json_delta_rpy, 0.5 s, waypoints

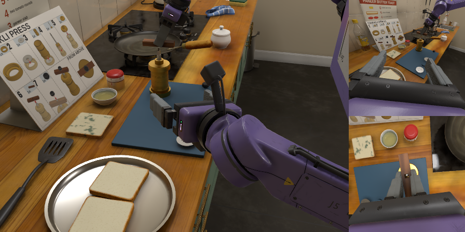R 635 -196 201, 42 1 -91, 2 -100 0, 21. L 472 300 287, 55 -82 -17, -83 -54 -13, 94. Base. Camera 371 846 616, 17 -82 -55, -98 -20 -1

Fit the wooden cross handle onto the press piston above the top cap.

{"right": {"position": {"x": 0.0, "y": 1.1, "z": -13.3}, "grip": 0.00}, "left": {"position": {"x": -0.1, "y": 0.2, "z": 0.0}}, "base": {"forward": -0.1, "left": 0.0, "turn_left": 0.0}}
